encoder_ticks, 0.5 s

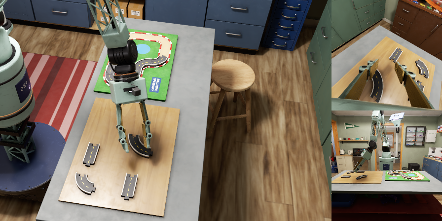R joints 13 38 123 79 -30 -37, 731 -336 110, 25 -56 -79, -88 -47 5, 66. Torso joints 155. Camera 903 -1192 1262, -6 67 -74, 99 14 5
2200,2482,3443,2949,1711,1629,66,155

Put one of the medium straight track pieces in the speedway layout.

2266,2530,3308,3270,1675,1464,66,155
